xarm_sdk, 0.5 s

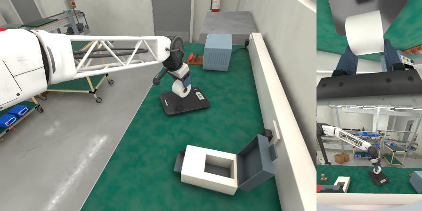R 411 1058 134, 24 34 -91, -82 58 0, 52. Camera 530 418 550, -27 71 -65, 95 30 -8
arm.set_servo_cartesian([411.1, 1057.5, 133.5, 179.8, 24.7, -125.3])
arm.set_gripper_position(468)

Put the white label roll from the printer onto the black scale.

arm.set_servo_cartesian([406.8, 1064.7, 93.2, 180.3, 25.2, -123.8])
arm.set_gripper_position(378)
